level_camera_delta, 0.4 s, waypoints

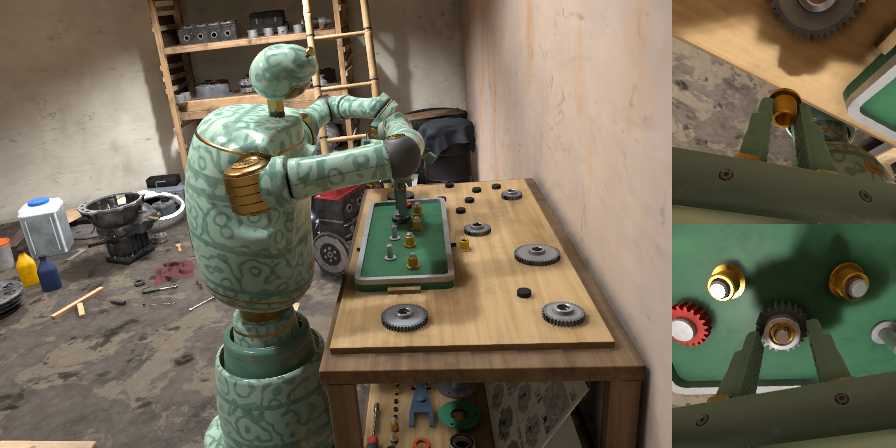R 114 541 1458, -1 100 0, 8 0 -100, 41. L 50 521 1694, -25 97 -4, 17 0 -99, 21. Base. Camera 617, -4 36 93, 99 11 0

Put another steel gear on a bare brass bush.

R549477456499508496514 L504498439500504500479 B500500500
